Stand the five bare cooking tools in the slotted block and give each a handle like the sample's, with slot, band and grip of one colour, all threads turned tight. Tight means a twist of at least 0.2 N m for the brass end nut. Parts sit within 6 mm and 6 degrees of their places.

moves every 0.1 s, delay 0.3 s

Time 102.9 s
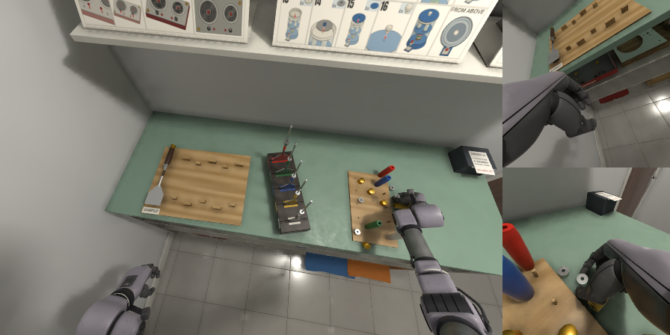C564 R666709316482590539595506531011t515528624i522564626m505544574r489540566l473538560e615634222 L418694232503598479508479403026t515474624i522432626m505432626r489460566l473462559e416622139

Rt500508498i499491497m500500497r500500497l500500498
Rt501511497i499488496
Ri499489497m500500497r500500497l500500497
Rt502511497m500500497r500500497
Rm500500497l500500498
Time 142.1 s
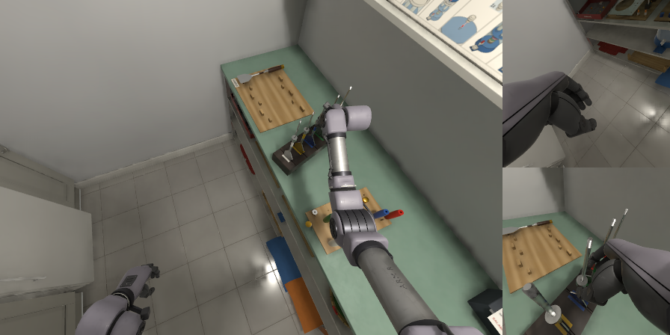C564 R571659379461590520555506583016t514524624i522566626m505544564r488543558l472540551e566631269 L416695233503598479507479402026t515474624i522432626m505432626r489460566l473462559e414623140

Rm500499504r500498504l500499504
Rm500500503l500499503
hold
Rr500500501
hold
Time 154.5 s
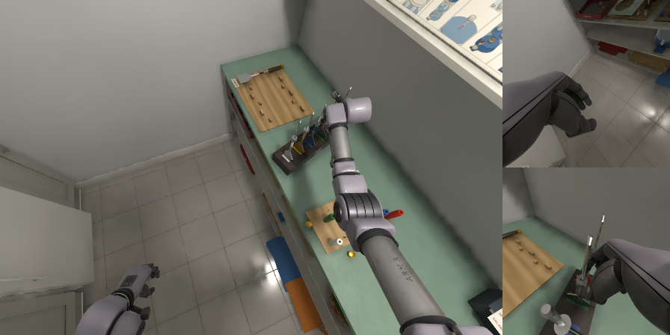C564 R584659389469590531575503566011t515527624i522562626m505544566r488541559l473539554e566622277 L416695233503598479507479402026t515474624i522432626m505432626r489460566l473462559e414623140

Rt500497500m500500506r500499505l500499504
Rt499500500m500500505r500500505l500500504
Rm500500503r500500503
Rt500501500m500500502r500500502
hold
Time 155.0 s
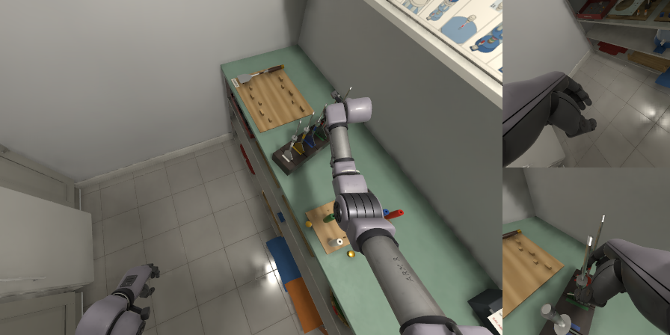C564 R584659389469590531575503566021t515521624i523570626m505544571r489540563l473538557e566622277 L416695233503598479507479402026t515474624i522432626m505432626r489460566l473462559e414623140

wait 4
R503500496
R507500492
R513499486
R516497482
R515491484
R510486489
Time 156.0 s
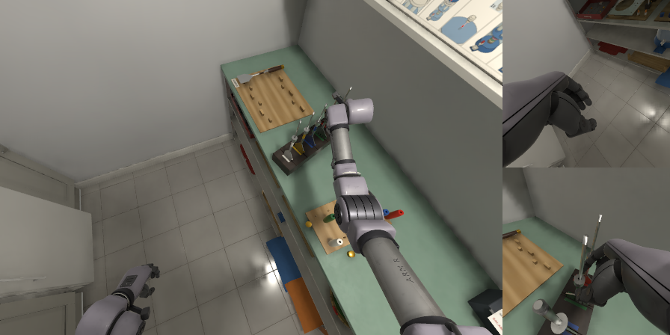C564 R586659388469590531575503566020t515522624i523570626m505544574r489540566l473538559e568623275 L416695233503598479507479402026t515474624i522432626m505432626r489460566l473462559e414623140

R504489496
hold
hold
hold
hold
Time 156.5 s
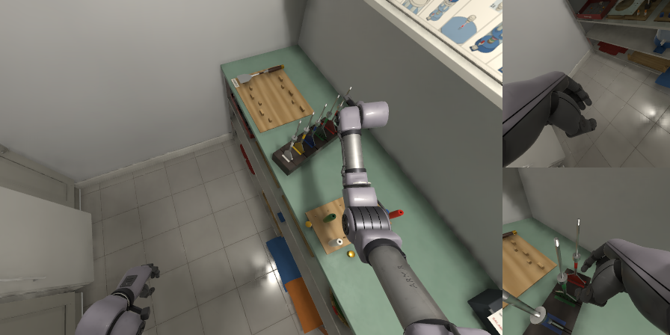C564 R592655381469590531575503566020t515522624i523570626m505544574r489540566l473538559e573628270 L416695233503598479507479402026t515474624i522432626m505432626r489460566l473462559e414623140

Rt500497501i500505501m500500505
Rt500486502i502517502m500505523
Rt500474501i503528500m500522542
Rt500471498i503528497m500554544
Rt500478496i502519496m500553528
Rt500489497m500541509
Rm500519500
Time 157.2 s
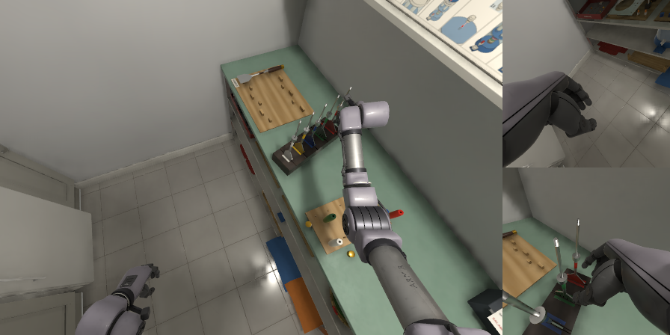C564 R592655381469590531575503566042t515509626i524587628m505547597r489540566l473538559e573628270 L416695233503598479507479402026t515474624i522432626m505432626r489460566l473462559e414623140

Rm500508500
hold
hold
hold
R502499497498499496500t500507501i499494501m500499500
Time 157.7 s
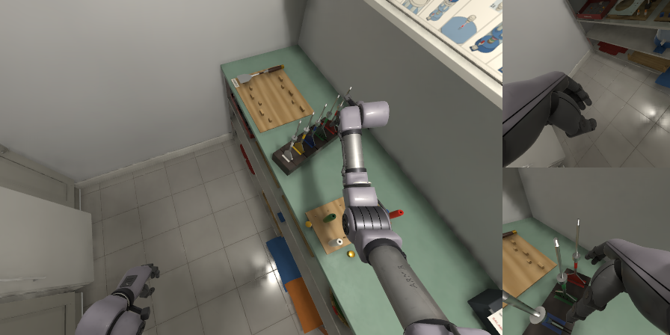C564 R592655381469590531575503566096t515488623i526605624m505606625r489540566l473538559e573628270 L416695233503598479507479402026t515474624i522432626m505432626r489460566l473462559e414623140

R504497493496497491500t500510501i499491501m500495500
R507494486492494485500t500512501i499489501m500492500
R509493481489492479500t500511500i499490500m500489500
R510492478487491475500t500511500i499489500m500489500
R510492477486490474500t500511500i499489500m500489500
R511493476485490473500t500512500i499489500m500489500
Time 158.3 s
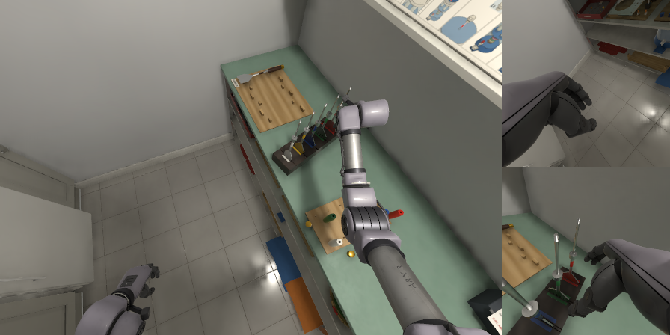C564 R594654378479595524572498569087t515497624i525596625m505602625r489540566l473538559e573628270 L416695233503598479507479402026t515474624i522432626m505432626r489460566l473462559e414623140

R512494476485490473500t500507500i499489500m500489500
R511495475485490473500t500505500i500495500m500489500
R510496476484489474500t500503500i500495500m500490500
R511498476483489475500t500503500i500497500m500495500
R511498477482490476500t500503500m500496500
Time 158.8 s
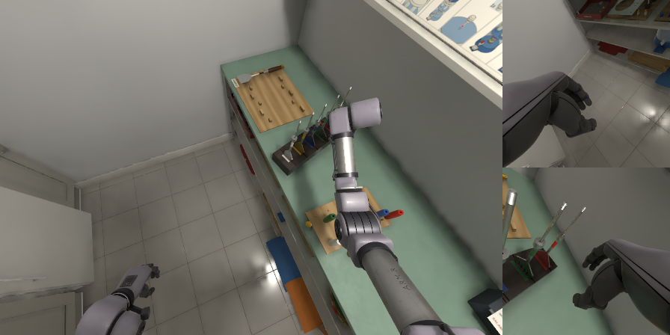C564 R601650365523597500554487583053t515514624i523580625m505585625r489540566l473538559e569632267 L416695233503598479507479402026t515474624i522432626m505432626r489460566l473462559e414623140

R511500476480490476500t500500501i500499500m500499500
R511502477480489478500t500504500i500498500m500497500r500500499l500500499
R512503477479489478500t500501500i500499500m500499500r500500501l500499500
R512504477479490479500t500502500r500500501
R512504476478490479500i500501500m500501500r500500501l500500501
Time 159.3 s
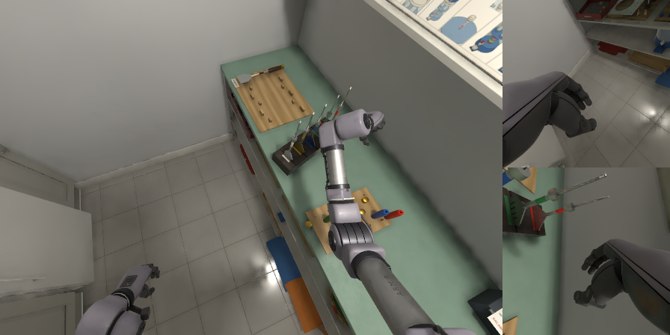C564 R609647351565574482532495595042t515517624i523575625m505575625r489540566l473538559e566637261 L416695233503598479507479402026t515474624i522432626m505432626r489460566l473462559e414623140

R513504475478490478500
R513504475478490478500
R513505475478490479500
R513504475479490479500
R514504474479490478500
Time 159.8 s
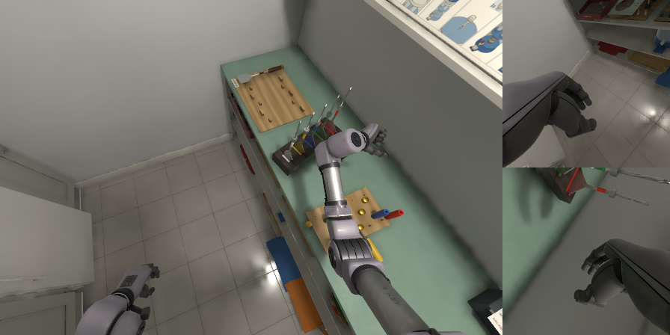C564 R616648338591534476516524596040t515519625i523574625m505574625r489540567l473538560e567644251 L416695233503598479507479402026t515474624i522432626m505432626r489460566l473462559e414623140

R514504474479490479500
R515504474478490479500
R516504473478489478500
R516504473479489478500
R516503472479490478500
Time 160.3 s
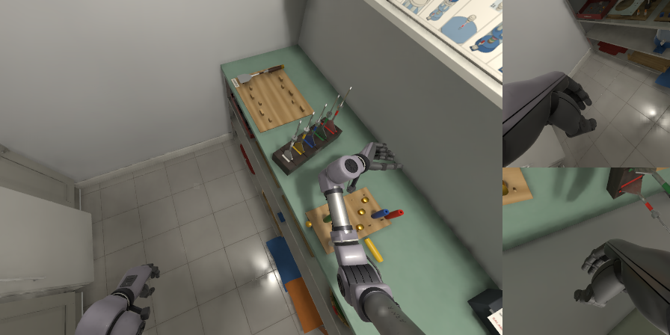C564 R624648326599489490514554583040t515519625i523574625m505575625r489540567l473538560e573650234 L416695233503598479507479402026t515474624i522432626m505432626r489460566l473462559e414623140

R516502472478490478500
R516502473478490479500
R516503473479490479500
R516505475480490478500
R515507476480489478500
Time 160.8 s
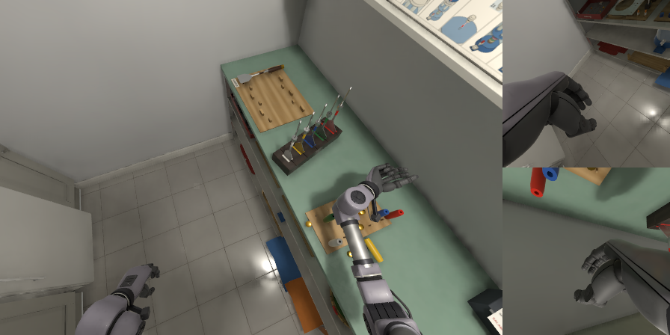C564 R631648312586453521526575561040t515519625i523574625m505575625r489540567l473538560e587650212 L416695233503598479507479402026t515474624i522432626m505432626r489460566l473462559e413623140

R514510478480490478500
R514513480480490478500
R512517483480490477500
R512520484481490477500
R511521486482489477500
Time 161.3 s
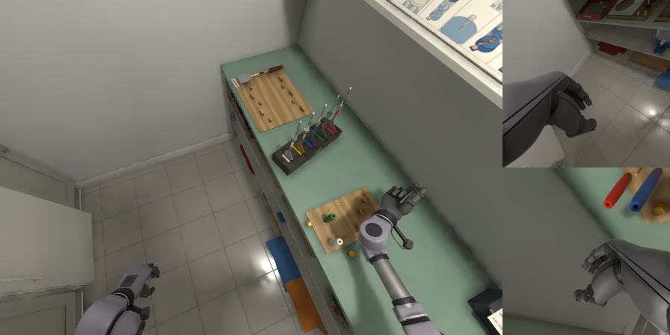C564 R638651300556439556548579538040t515519625i523574625m505575625r489540567l473538560e606639192 L416695233503598479507479402026t515474624i522432626m505432626r489460566l473462559e413623140

R511522486481489477500
R511522486481489477500
R510521487481489477500
R510520487481489476500
R510520487480489476500
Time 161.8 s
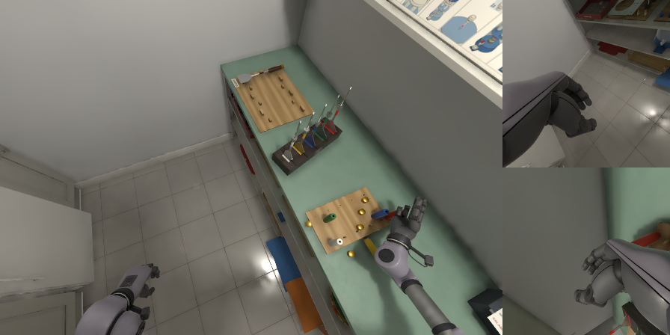C564 R643661293517448584573563524040t515519625i523574625m505575625r489540567l473538560e618627185 L416695233503598479507479402026t515474624i522432626m505432626r489460566l473462559e413623140

R510520488480489476500
R510520488481489477500
R509520489482490477500
R508520489481490477500
R508518490481490477500
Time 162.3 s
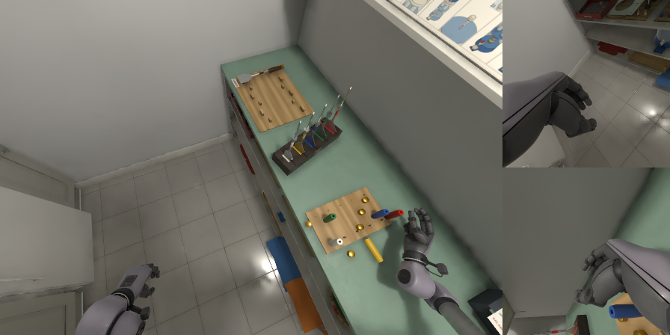C564 R647674287483481597591535523040t515519625i523574625m505575625r489540567l473538560e626617185 L416695233503598479507479402026t515474624i522432626m505432626r489460566l473462559e413623140

R508517490483490479500
R505513493487492484500
R502508496492495490500
R501504498496498495500
hold
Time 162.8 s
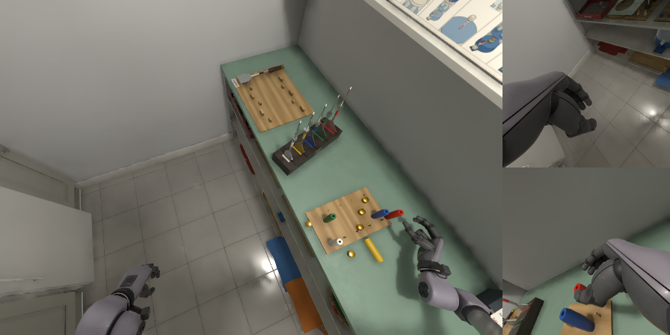C564 R651685281466524591594506534040t515519625i523574625m505575625r489540567l473538560e631610187 L416695233503598479507479402026t515474624i522432626m505432626r489460566l473462559e413623140

hold
hold
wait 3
R498502505
R496504510
R494506517
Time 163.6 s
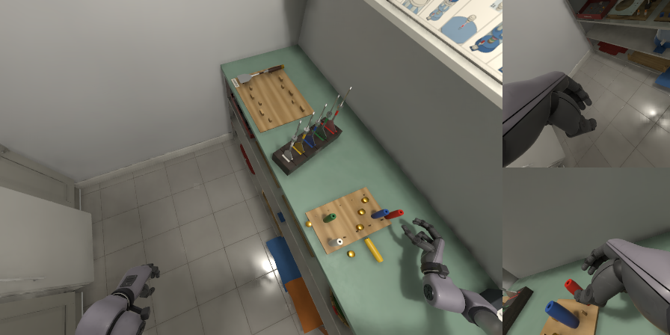C564 R651688280465534587593500538040t515519625i523574625m505575625r489540567l473538560e632609187 L416695233503598479507479402026t515474624i522432626m505432626r489460566l473462559e414623140

R493507521t500502500i500498500m500498500
R493507520t500506500i500495500m500495500
R494506516
R495505510t500505500i500495500m500495500
R497503507t500505500i500495500m500495500
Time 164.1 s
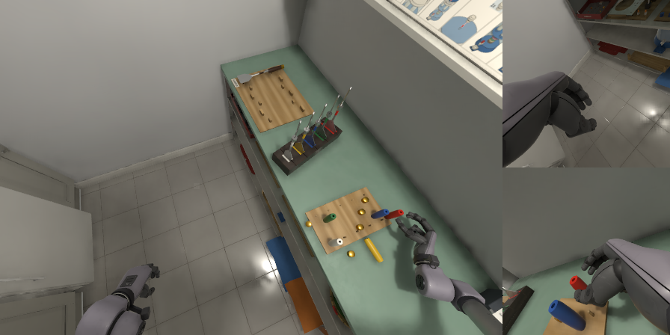C564 R648690287465534587593500538039t515520625i523574625m505574625r489540567l473538560e630613190 L416695233503598479507479402026t515474624i522432626m505432626r489460566l473462559e414623140

Rt500505500i500495500m500495500
Rt500505500i500495500m500495500
Rt500505500i500495500m500495500
Rt500502500i500499500m500499500
Rt501509497i500497499m500497498r500500498l500500499
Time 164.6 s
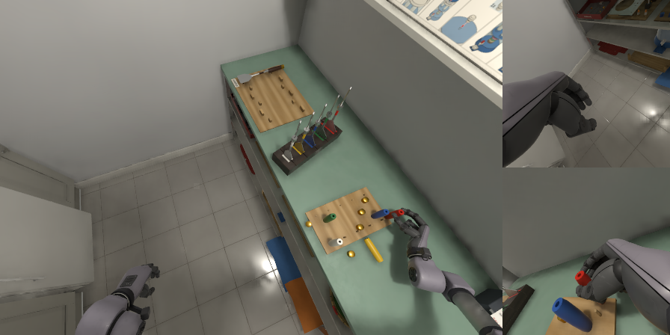C564 R647692291465534587593500538023t515528625i522566625m505566625r489540567l473538560e628618192 L416695233503598479507479402026t515474624i522432626m505432626r489460566l473462559e414623140

Rt501515495i500495498m500494497r500500497l500500497
Rt502518494i499492497m500492496
Rr500500497
Ri499491497m500491496r500500497l500500498
Rm500491497l500500498
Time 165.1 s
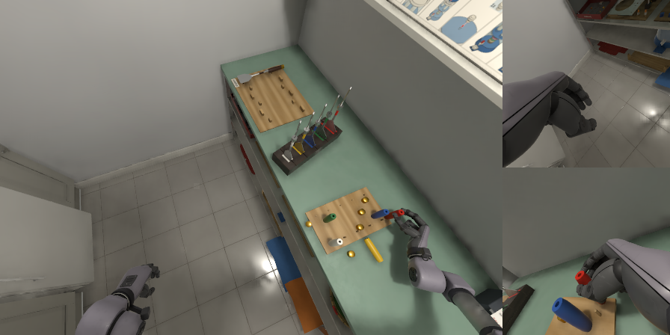C564 R647692291465534587593500538020t515530624i522565625m505565625r489540564l473538558e628618192 L416695233503598479507479402026t515474624i522432626m505432626r489460566l473462559e414623140

Rr500500497l500500498
Rl500500498
hold
Rr500501497l500501498
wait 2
R500494500r500501499l500501498
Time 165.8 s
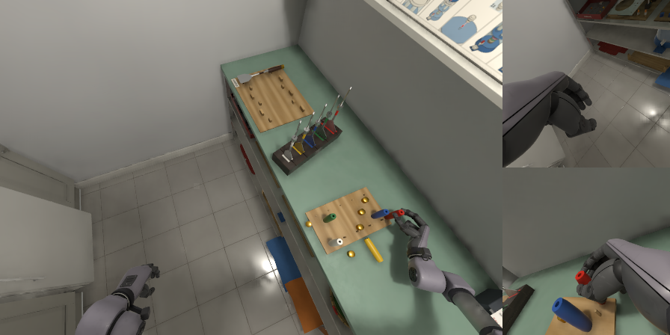C564 R647692291465534587593500538019t515530624i522564625m505565625r489540559l473538554e628618192 L416695233503598479507479402026t515474624i522432626m505432626r489460566l473462559e414623140

R500486500500500501500
R501476501501501503500
R501471503503502506500
R502473506508505513500
R503478508513507519500
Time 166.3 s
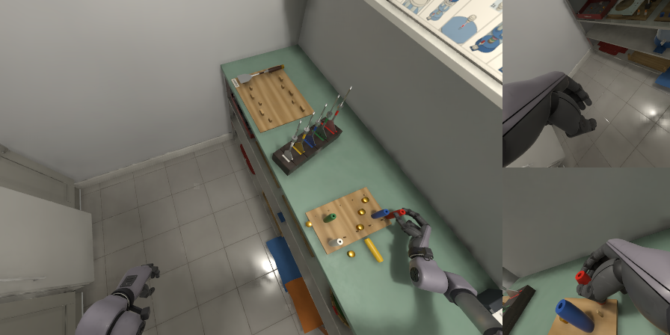C564 R647690291465534587593500538019t515530624i522564625m505565625r488542557l472539551e629615191 L416695233503598479507479402026t515474624i522432626m505432626r489460566l473462559e414623140

R503481510516509524500
R502483512516510526500
R502483512516511526500
R502483512516510526500
R502483512516510526500
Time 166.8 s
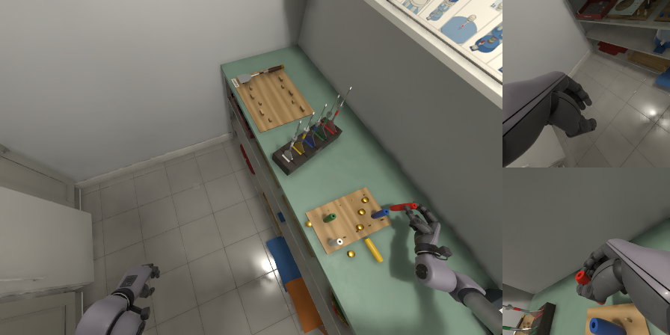C564 R648676295468510594593520530019t515530624i522564625m505565625r488542556l472539551e633610191 L416695233503598479507479402026t515474624i522432626m505432626r489460566l473462559e414623140

R502482513517510526500
R501482513517511527500
R501482513516510526500
R501482513516510526500
R501481514516510527500
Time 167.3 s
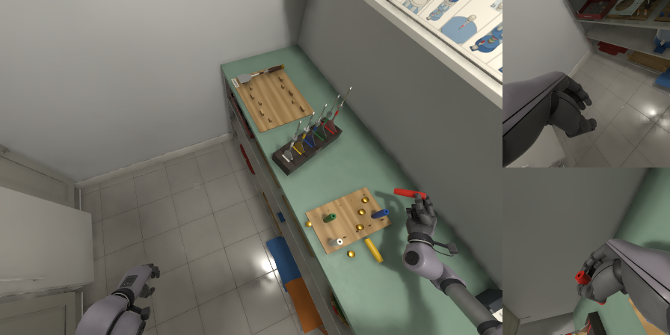C564 R650665301491470595580555525019t515530624i522564625m505565625r488542556l472539551e629616192 L416695233503598479507479402026t515474624i522432626m505432626r489460566l473462559e414623140

R500481514516510526500
R500482514517510526500
R498484515517510526500
R496486517517509526500
R495490518518508525500
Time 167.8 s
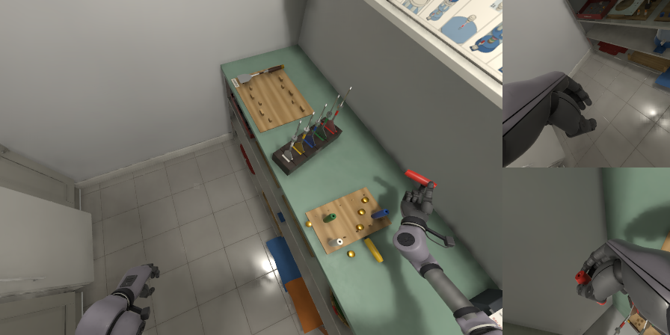C564 R652654308528449581552579532019t515530624i522564625m505565625r488542556l472539551e625622194 L416695233503598479507479402026t515474624i522432626m505432626r489460566l473462559e414623140

R493493519518507525500
R491495520519506526500
R490496520519506526500
R490497520519506525500
R490497521519506525500
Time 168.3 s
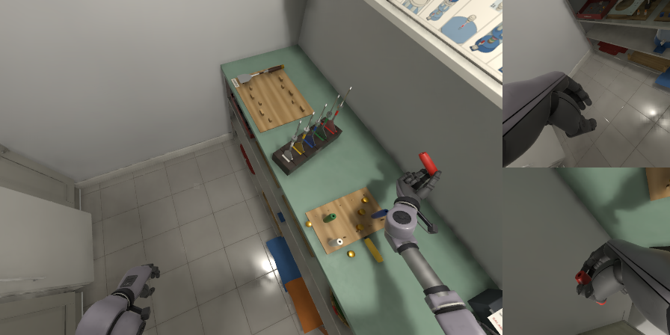C564 R651648316565449556519582553019t515530624i522564625m505565625r488542556l472539551e617632202 L416695233503598479507479402026t515474624i522432626m505432626r489460566l473462559e414623140

R490498521519506525500
R490497521520506525500
R491497520519506525500
R491497519519506525500
R491496519519506525500
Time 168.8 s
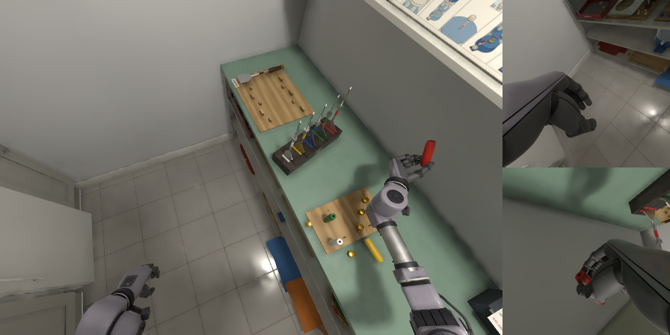C564 R647647326590470532492561579019t515530624i522564625m505565625r488542556l472539551e606640214 L416695233503598479507479402026t515474624i522432626m505432626r489460566l473462559e414623140

R491496519519506525500
R492495520520506525500
R493496519520506525500
R493496519519506525500
R493496518519506525500
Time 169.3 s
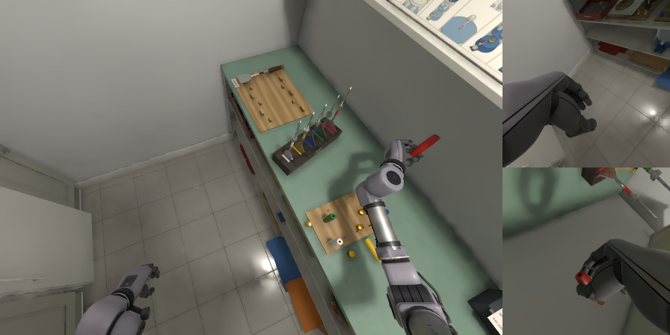C564 R643647336598506517482523596019t515530624i522564625m505564625r488542556l472539551e598643226 L416695233503598479507479402026t515474624i522432626m505432626r489460566l473462559e414623140

R493496518519506525500
R493496518520506525500
R493495519519506525500
R492494519519506526500
R491490521518505526500
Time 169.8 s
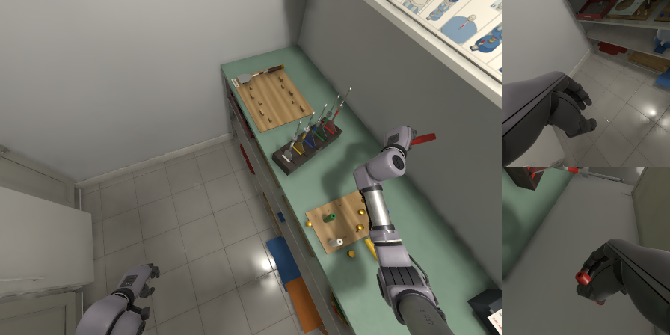C564 R639647345588544515493481598019t515530624i522564625m505564625r488542556l472539551e595642236 L416695233503598479507479402026t515474624i522432626m505432626r489460566l473462559e414623140

R489487522517505526500
R487482525517505527500t500517495r500501499l500501500
R486479526516505528500
R485477528516505528500
R484476528515504527500
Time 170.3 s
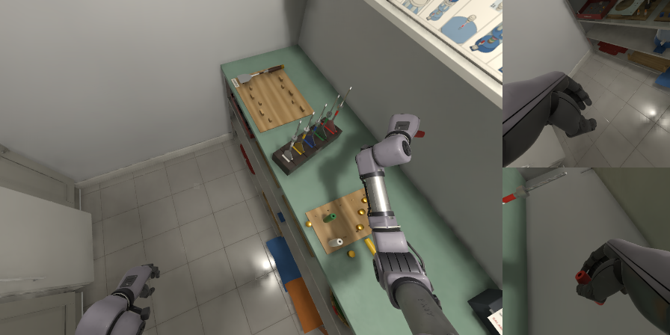C565 R633643357561574527520452586019t515530624i522564625m505564625r488542556l472539551e593639245 L416695233503598479507479402026t515474624i522432626m505432626r489460566l473462559e414623140

R483475529516504528500
R483476528515504528500
R483477528515504528500
R483477528515504527500
R483477529516504528500
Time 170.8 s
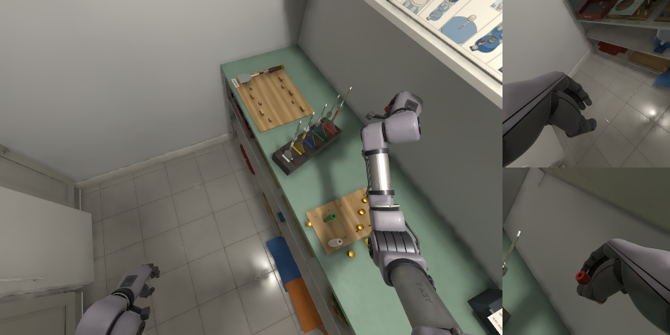C564 R623632372522585547553449567019t514530624i522564625m505565625r488543556l472540551e589633257 L416695233503598479507479402026t515474624i522432626m505432626r489460566l473462559e414623140

R482477529516504529500
R483478528516504528500
R482479528515504527500t503517495i499492498
R482480528515504527500
R484481526514504525500
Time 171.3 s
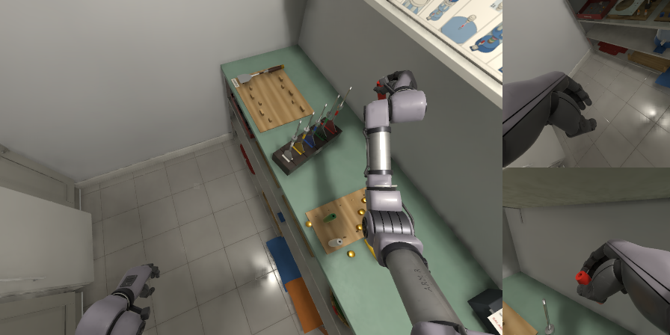C564 R612619389485570570580468550019t514530624i522564625m505565625r488543556l472540551e585626269 L416695233503598479507479402026t515474624i522432626m505432626r489460566l473462559e414623140

R488486519511503519500
R492491512507502512500
R496496505503501506500
R499498502
hold
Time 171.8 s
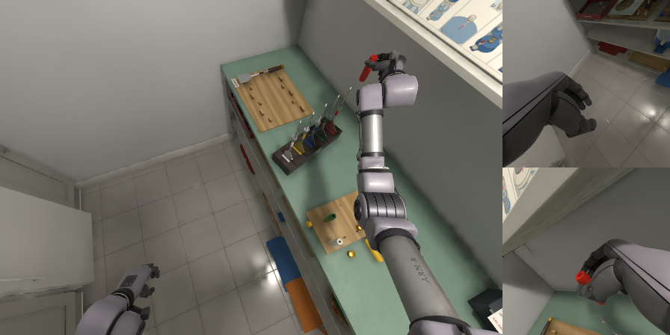C564 R603608403465538585592496540019t515530624i522564625m505564625r488543556l472540551e578619277 L416695233503598479507479402026t515474624i522432626m505432626r489460566l473462559e414623140

hold
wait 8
R499501499
R497503498
R495505495501500499500
R493507493501500498500
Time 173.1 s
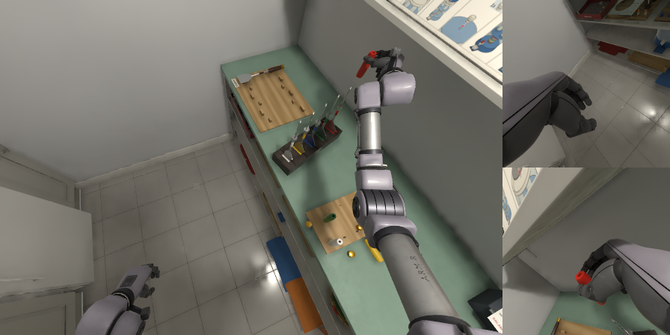C564 R602607404464534587592500539019t515530624i522564625m505564625r488543556l472540551e577618278 L416695233503598479507479402026t515474624i522432626m505432626r489460566l473462559e414623140

R492509492501500497500
R492509493501500497500
R492509493501500498500
R493508494501500498500
R496506496
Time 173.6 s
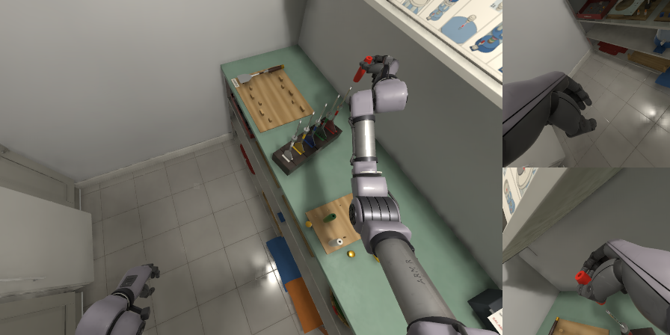C564 R599610401465534587592497539019t515530624i522564625m505564625r488543556l472540551e576622275 L416695233503598479507479402026t515474624i522432626m505432626r489460566l473462559e414623140

R498506498
R499505500
R500505500
R501504500
R501504500
